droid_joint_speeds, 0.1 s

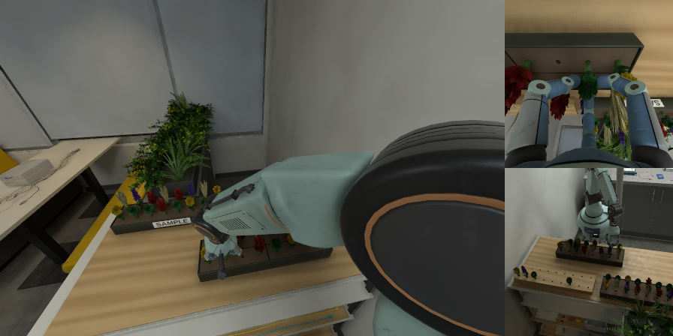R joints -34 10 117 -27 34 -5, 400 223 128, 30 -1 -95, 49 86 14, 29, tips 0 -23 145, 19 12 145, -20 11 145. Torso joints 270. Base. Camera 60 192 660, 83 -16 -54, -19 -98 0

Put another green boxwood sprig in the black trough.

[0.01, 0.09, 0.05, -0.10, -0.13, 0.11, 0.90, 0.000, 0.000, 0.000, 0.000, 0.000, 0.000, 0.000, 0.000, 0.000, 0.000, 0.000, 0.000, 0.00]
